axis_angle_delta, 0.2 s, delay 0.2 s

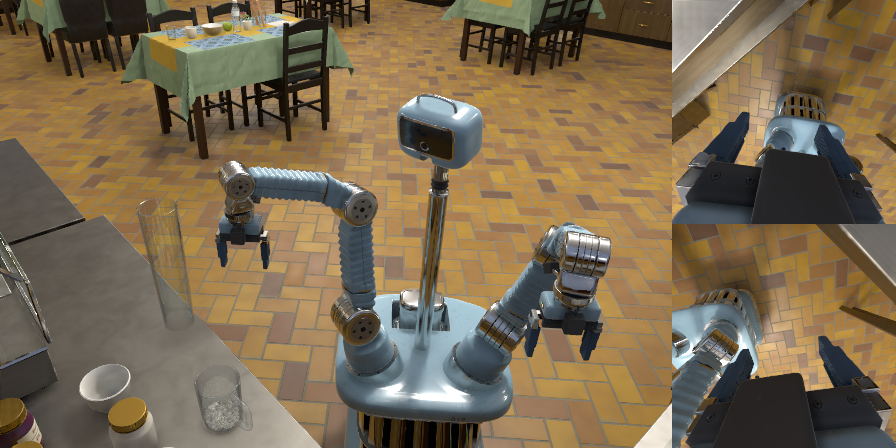R 151 -474 55, 0 0 -100, 0 -100 0, 94. L 425 202 85, 0 0 -100, 0 -100 0, 94. Camera 1234 -152 843, -85 -8 -52, -9 100 0

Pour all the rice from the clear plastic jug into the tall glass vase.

right position: 0.1 0.0 1.8; rotation: -0.43 -0.90 0.05 0.1
left position: 0.0 0.0 1.7
